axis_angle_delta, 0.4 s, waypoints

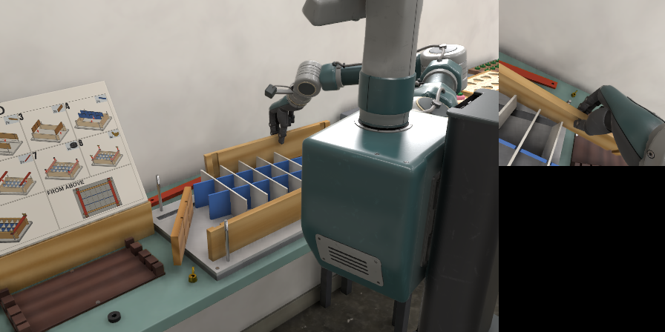R 571 -429 106, 4 4 -100, 93 -37 2, 10, tips 15 35 126, 21 61 128, 4 60 128, -10 40 66, -22 39 60. Base. Camera -253 630 660, 60 -67 -43, -76 -65 -3

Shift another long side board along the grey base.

position: 0.2 1.1 1.9; rotation: 0.63 -0.77 0.12 3.8; gripper: 0.0; thumb: 0.1 2.6 -1.0; index: -0.1 -1.3 -0.4; middle: 0.1 -1.1 -0.4; ring: 0.0 0.0 0.1; little: 0.0 0.0 0.1
base: 0.0 0.0 0.0
